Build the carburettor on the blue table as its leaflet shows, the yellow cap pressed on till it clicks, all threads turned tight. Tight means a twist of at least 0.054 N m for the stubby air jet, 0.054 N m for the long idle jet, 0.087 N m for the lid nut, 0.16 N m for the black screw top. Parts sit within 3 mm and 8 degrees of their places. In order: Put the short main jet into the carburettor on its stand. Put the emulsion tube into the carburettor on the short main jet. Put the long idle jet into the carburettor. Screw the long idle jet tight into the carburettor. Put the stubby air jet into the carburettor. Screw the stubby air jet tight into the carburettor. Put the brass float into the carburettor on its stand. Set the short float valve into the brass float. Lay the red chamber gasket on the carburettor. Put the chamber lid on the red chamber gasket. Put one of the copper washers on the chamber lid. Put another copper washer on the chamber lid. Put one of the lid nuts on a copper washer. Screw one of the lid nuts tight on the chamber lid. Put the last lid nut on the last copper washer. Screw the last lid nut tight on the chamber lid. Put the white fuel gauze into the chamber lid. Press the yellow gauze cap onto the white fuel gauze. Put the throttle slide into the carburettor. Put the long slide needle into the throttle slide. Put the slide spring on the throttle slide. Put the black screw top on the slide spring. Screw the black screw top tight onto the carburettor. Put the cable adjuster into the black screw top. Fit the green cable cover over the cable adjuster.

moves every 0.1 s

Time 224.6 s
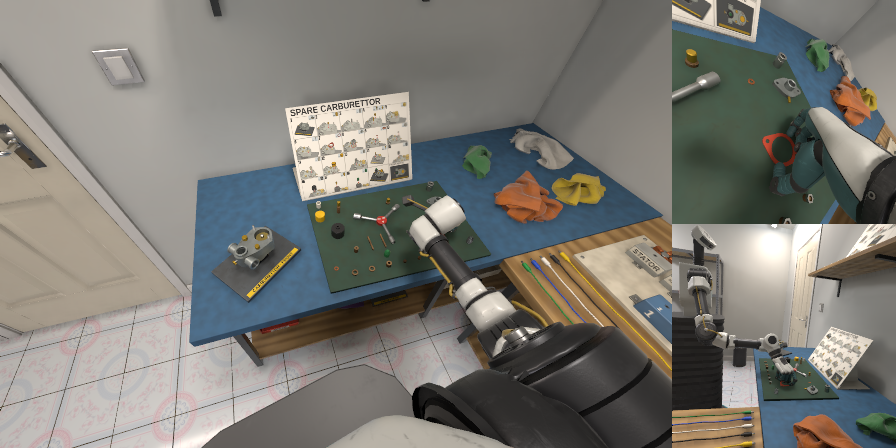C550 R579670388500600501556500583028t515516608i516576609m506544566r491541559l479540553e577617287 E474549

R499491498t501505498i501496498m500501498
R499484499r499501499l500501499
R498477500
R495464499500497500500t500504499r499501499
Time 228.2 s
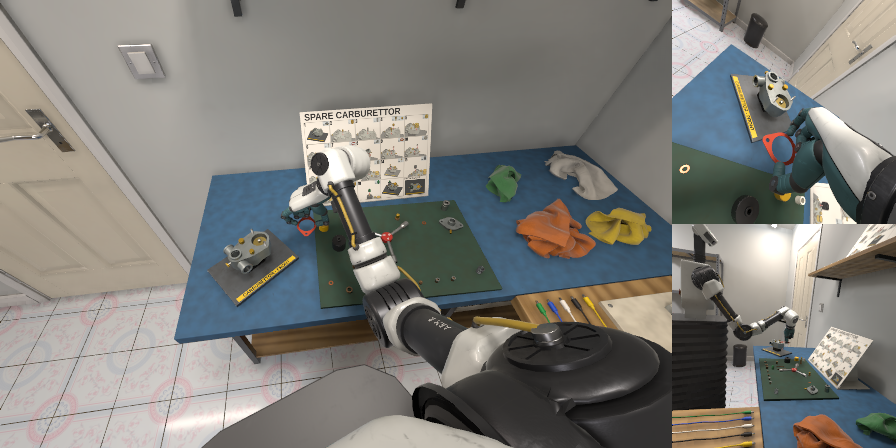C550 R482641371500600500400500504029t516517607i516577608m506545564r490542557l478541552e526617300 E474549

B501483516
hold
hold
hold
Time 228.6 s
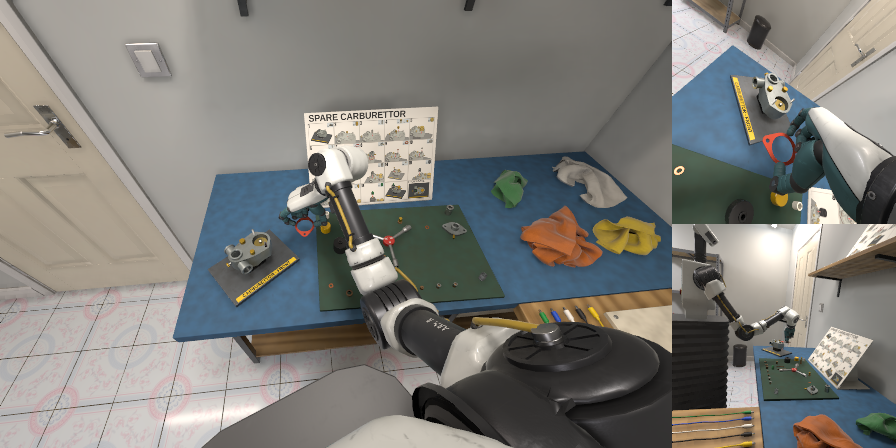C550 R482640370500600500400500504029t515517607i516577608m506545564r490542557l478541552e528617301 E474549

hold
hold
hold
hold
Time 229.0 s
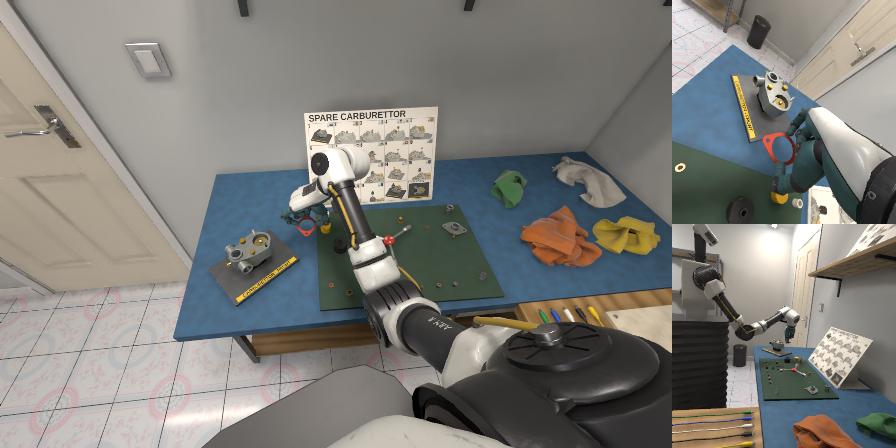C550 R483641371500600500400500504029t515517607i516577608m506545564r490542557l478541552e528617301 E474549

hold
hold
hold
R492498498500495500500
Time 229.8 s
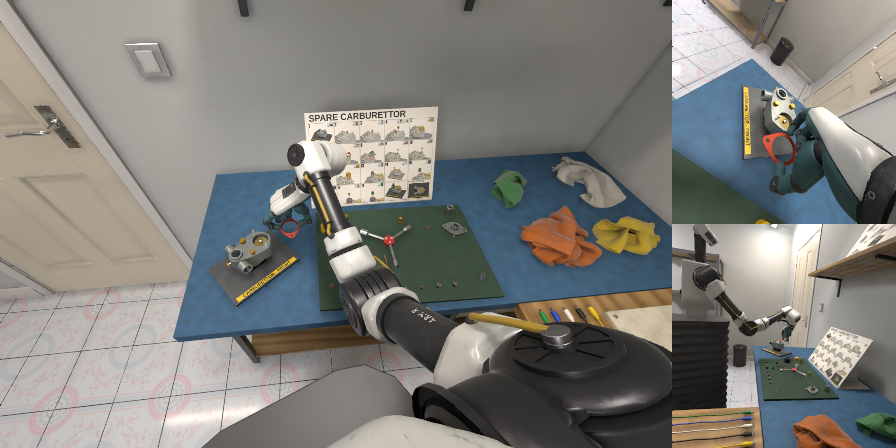C550 R470641369500600500403500475029t515517607i516577608m506545564r490542557l478541552e518612305 E474549

R452498490500470500500
R456497491500472500500
R464498493501477500500
R476499495501484500500
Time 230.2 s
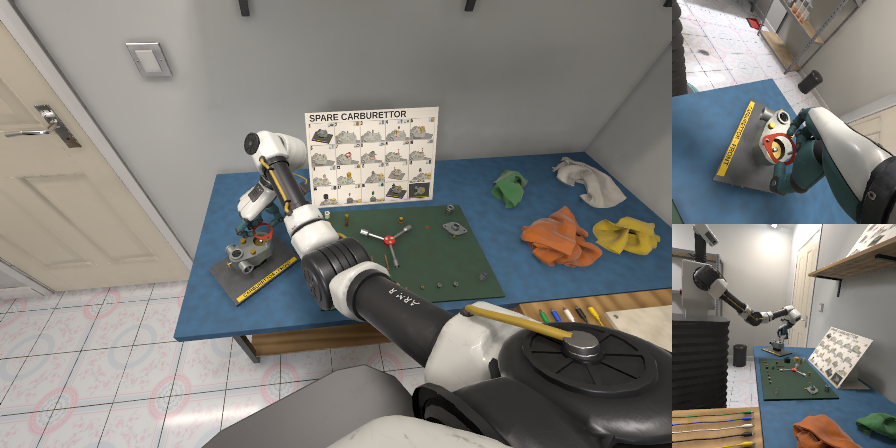C550 R454641366500600500419500442029t515517607i516577608m506545564r490542557l478541552e503598310 E474549

R487500496500491500500
R495504497
R499507498
R500506499
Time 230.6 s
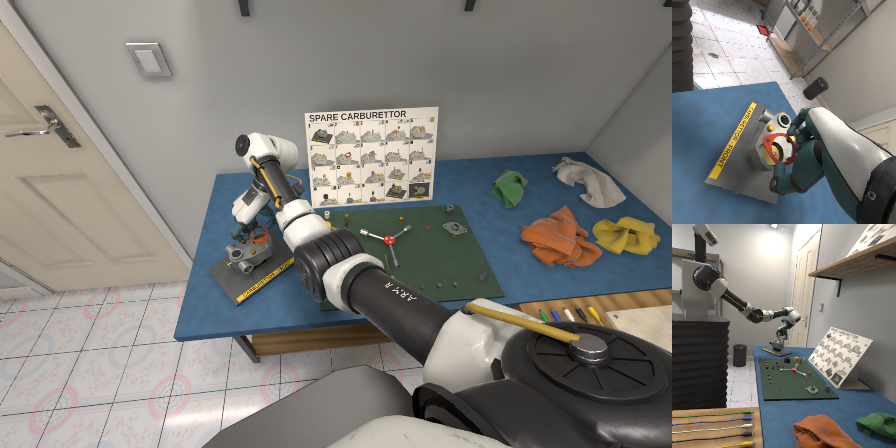C550 R452643365500600500422500438029t515517607i516577608m506545564r490542557l478541552e500594312 E474549

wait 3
R500498498
hold
hold
R500501499500500501500
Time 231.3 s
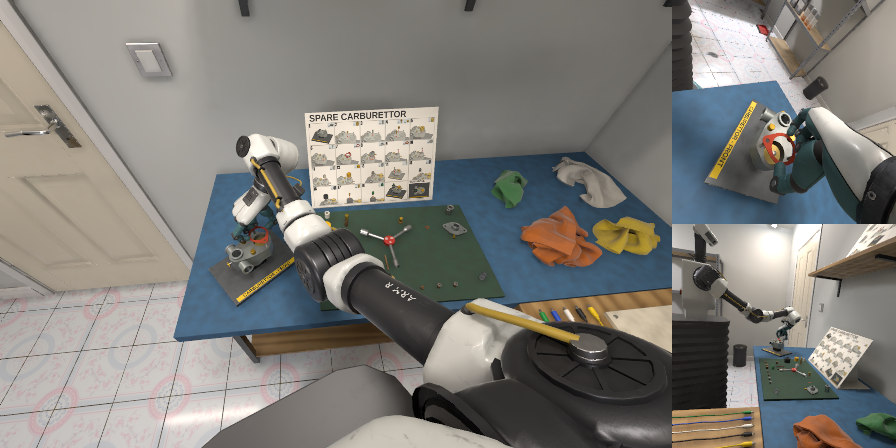C550 R452643365500600500422500438029t515517607i516577608m506545564r490542557l478541552e500594312 E474549

R500503500500500502500
R501502500
hold
hold
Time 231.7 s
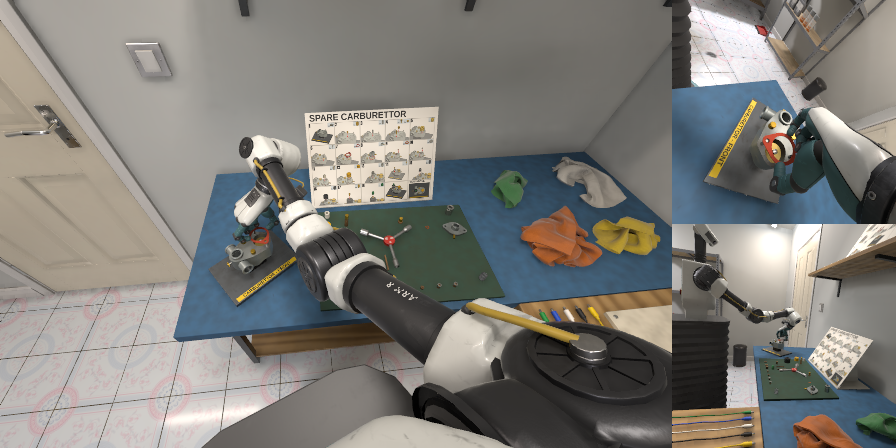C550 R452645366498600500422498438029t515517607i516577608m506545564r490542557l478541552e501594312 E474549

hold
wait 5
R499500499
R499501499
R499501499
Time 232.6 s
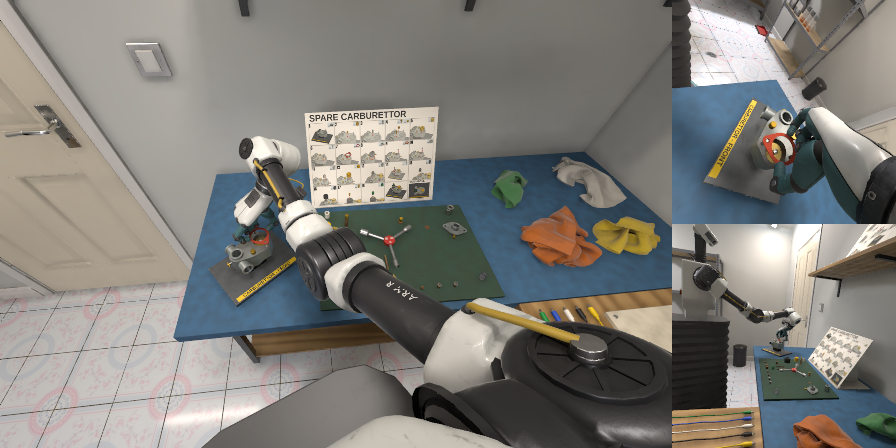C550 R452645366498600499422498438029t515517607i516577608m506545564r490542557l478541552e501594312 E474549

R500501498
R500500498
hold
hold
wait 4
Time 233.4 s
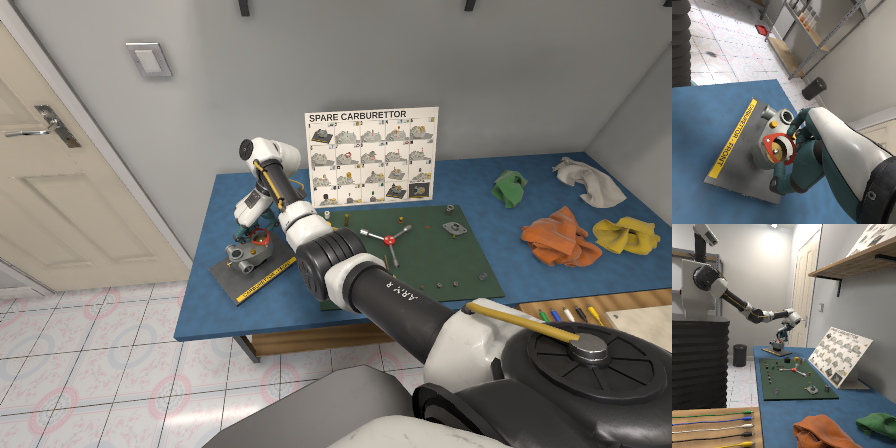C550 R452646366498600500422498438029t515517607i516577608m506545564r490542557l478541552e501594312 E474549

R500503499
R500508499
hold
Rt500503499i500497499
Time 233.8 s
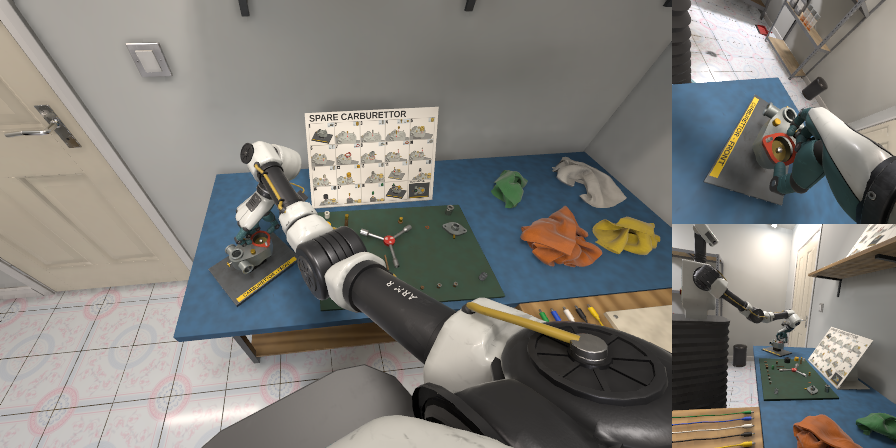C550 R452649366498600499422498438029t515517607i516577608m506545564r490542557l478541552e501594312 E474549

Rt500501500i500499500
R500497498t500499500i500501500
Rt499496502i499503503
R499497498t499494505i499506506
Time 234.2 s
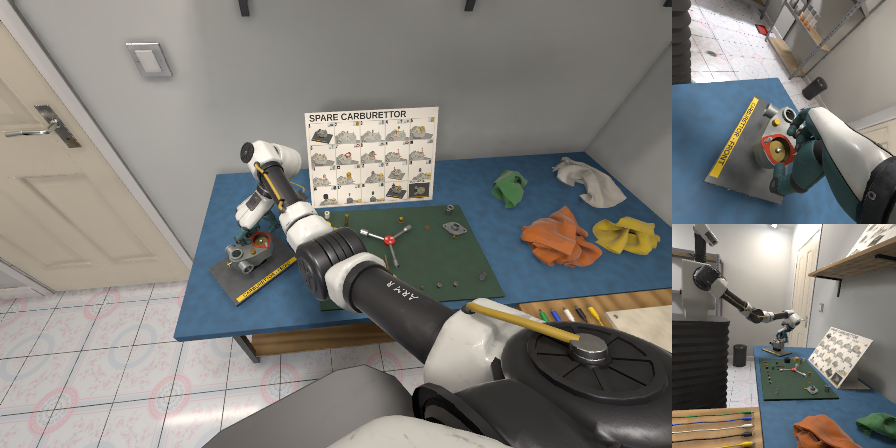C550 R452648366498600500422498438032t515515608i516579610m506545564r490542557l478541552e501594312 E474549

Rt499494506m500499504r500499504l500499502
Rt500497504m500499507l501497503
R500498499i500500501m500499507l501497504
Rm500500506r500500502l501498503
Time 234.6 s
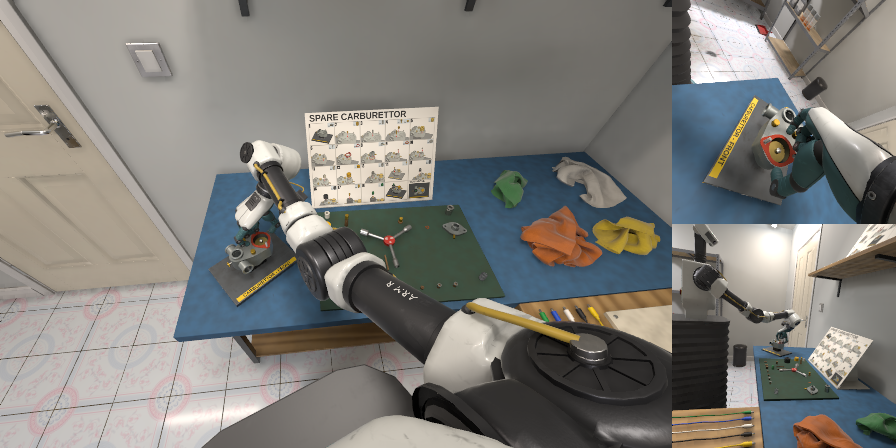C550 R452648366498600500422498438037t515511613i515583614m506544571r490541561l479538556e501594312 E474549

Rr500500502
Rr500500502l500500502
Rm500500501r500500502
R500494499r500500502
R500488499r500500502l501501501
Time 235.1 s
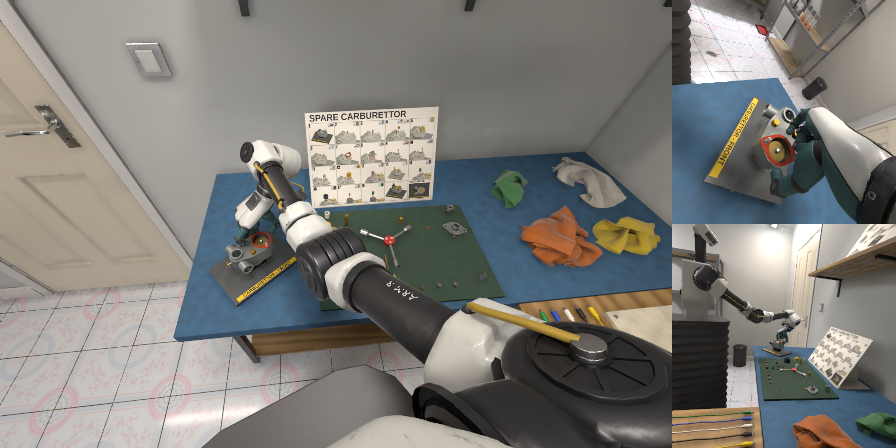C550 R452647366498600500422498438037t515511613i515583614m506544574r490541564l478538558e501594312 E474549

R500480498
R500474498l500501501
R499474498r500499501l500500501
R499480498
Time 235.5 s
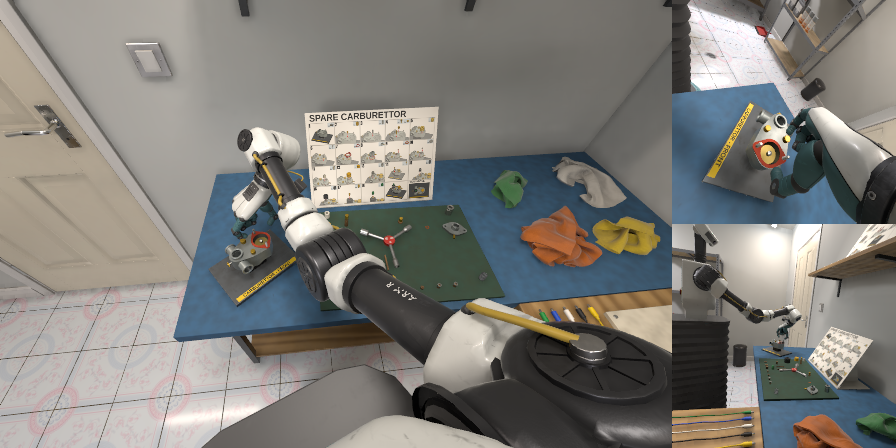C550 R452639366498600500422499438037t515511613i515583614m506544574r490541566l479539559e501594312 E474549

R499488498
R500494499
R500497499
hold
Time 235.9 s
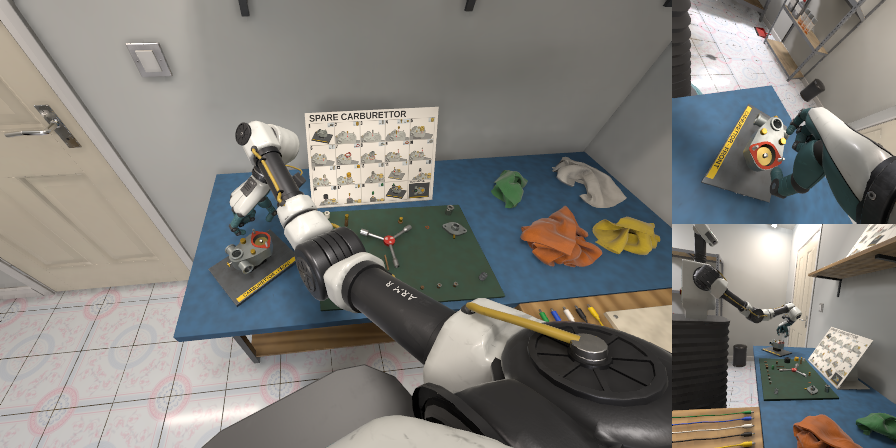C550 R452636366498600500422498438037t515511613i515583614m506544574r490540566l479539559e500594312 E474549

hold
Rt500500501i500501501m500500501
Rt501496505i501506506m500501512
Rt501488509i504515510m499511532
Rt499481509i505519508m499539547
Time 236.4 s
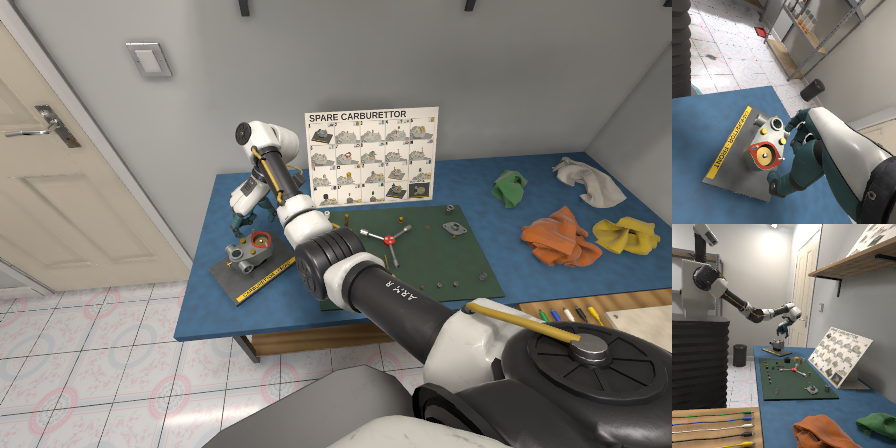C550 R452636366498600500422498438053t516503621i517595623m505547597r490540566l479539559e500594312 E474549

Rt500482505i506514504m500559538
Rt502490501i505506501m501547519
Rt500496499i504502500m501529502
hold
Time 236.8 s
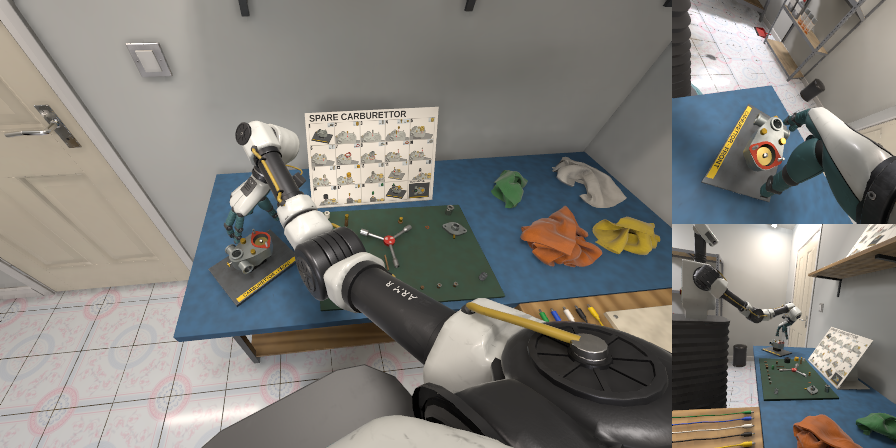C550 R452636366498600500422498438096t516489623i523605624m506603626r490540566l479539559e500594312 E474549

hold
R509499501500505500500t500511501i500488501m500488500
R521499503500513500500t500516501
R538499505500522500500t500515501i500488500m500488500
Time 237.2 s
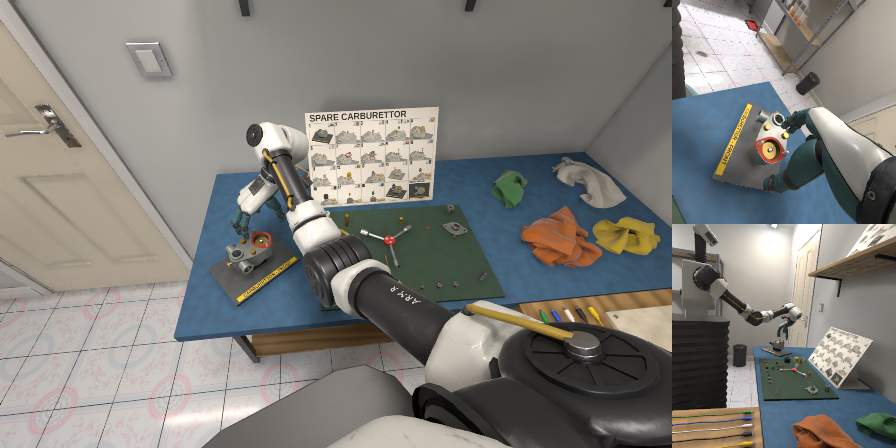C550 R458636367498600500415498448078t515501624i524594626m506594625r490540566l479539559e504598311 E474549

R550499506500529501500t500512500i500490500m500488500
R558500508500534501500t500513500i500489500m500488500
R560500509499536501500t500513500i500488500m500488500
R560499509499536500500t500511500i500489500m500488500
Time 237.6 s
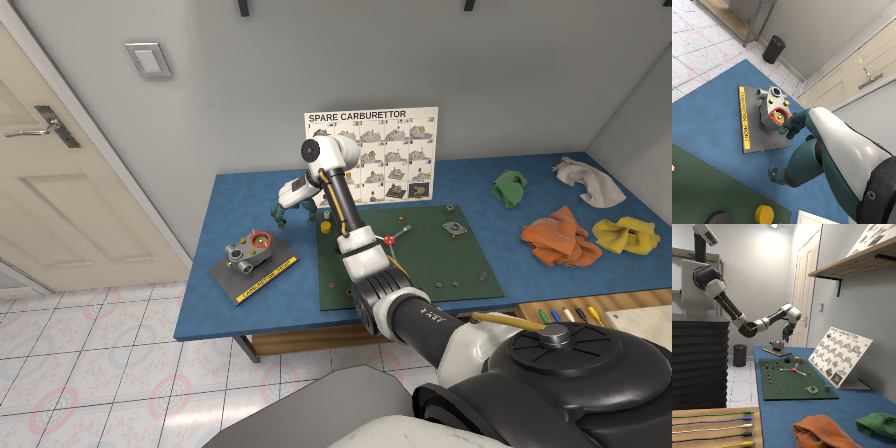C550 R480636371497600501400497493050t515515625i524581626m506580625r490540566l479539559e524613305 E474549

R561499509499537500500t500500499i500500499m500499500
R560499509500536500500t500505499i500498499m500497499r500501498l500501498
R561500509500536500500t500498500i500499500m501500500r500501500l500501500
R560500509500536501500t500503500i500495500m500496499r500500499
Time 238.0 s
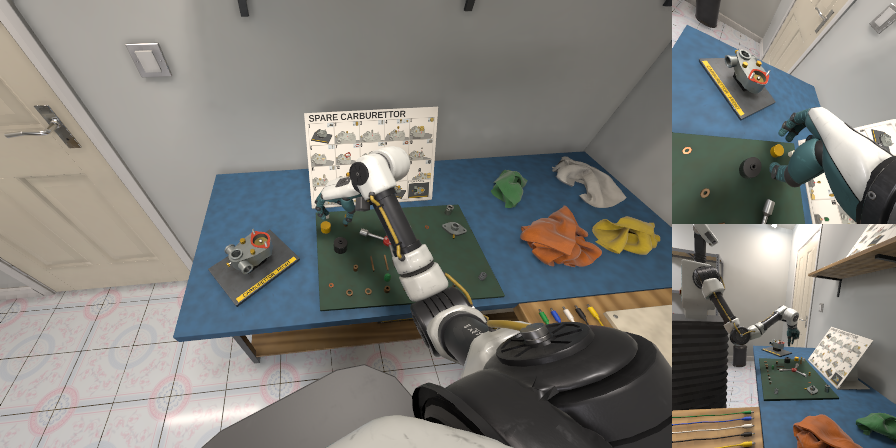C550 R505637375498600502410497542044t515518624i524577625m506577625r490541565l478540559e550619299 E474549

R560500509500537501500m500496501r500500501l500500501
R560499509500537500500t500503500i500499500m500499500
R559499509500536500500t500507499i500498500m500498500r500500498l501500498
R559499510501536500500t500501500i500500501r500500501l501500500
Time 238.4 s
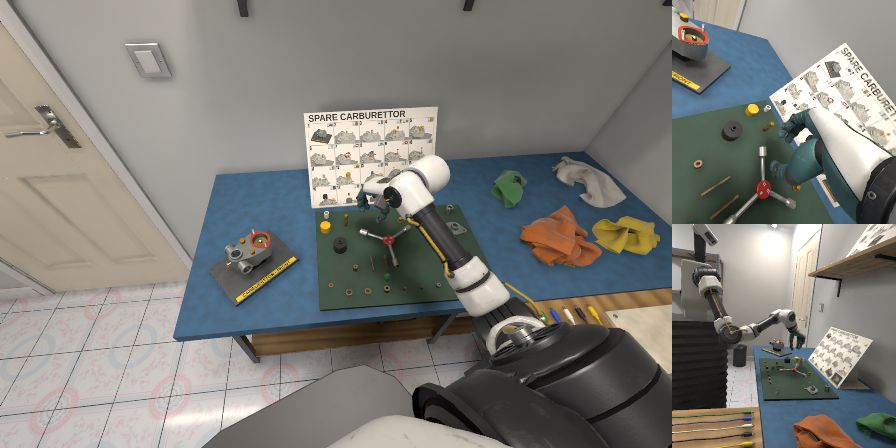C550 R530637380498600503443496582036t515523624i524574625m506574625r490540565l479540558e575616292 E474549

R560500510501537500500t500504500i500497500m500496500r500500499l501500499
R559500509500537500500t500497501i500499500m500500501r500500501l500500501
R560500509500537500500
R560500510500536500500m500502500r500500501
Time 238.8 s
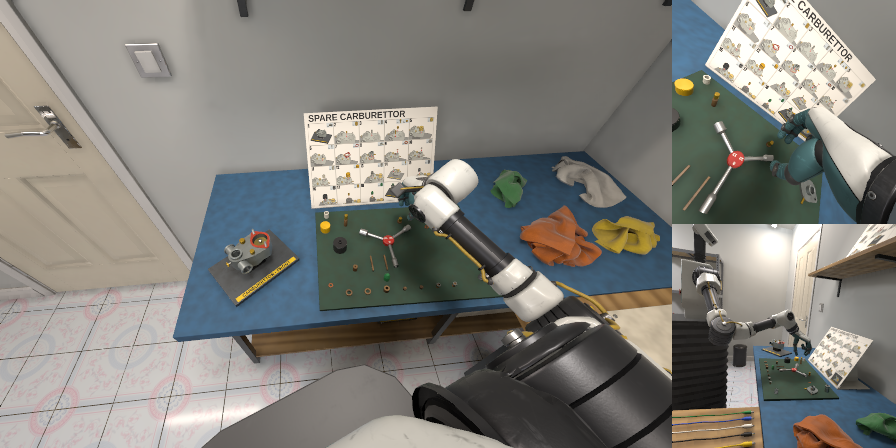C550 R554637384499600504490496599037t515521624i524573625m506573626r490540566l479540559e592606287 E474549

R560500510500537500500
R560499510500537499500
R560500510500537499500
R559505510500536499500
